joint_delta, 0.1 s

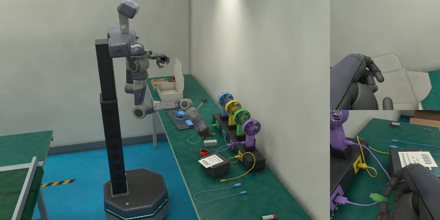R joints 46 4 -17 96 -23 -58 81, 453 -474 118, 55 -2 -84, -5 -100 -1, 2, tips 18 35 107, 19 58 108, 6 45 62, -10 44 56, -22 42 51. L joints 10 -3 51 137 48 -90 -15, 351 349 305, 44 -16 -88, -87 -34 -36, 17, tips 17 -25 106, 17 -70 108, 6 -44 74, -10 -41 66, -21 -39 60. Torso joints 693. Base. Camera -95 -1991 1051, 16 89 -43, 98 -20 -4

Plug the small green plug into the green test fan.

R484579495443520463482498t501506498i501493496m500500501r500500500l500500500 L500500500500501500500499t500500500i500500500m500500500r500500499l500500500 B500500500
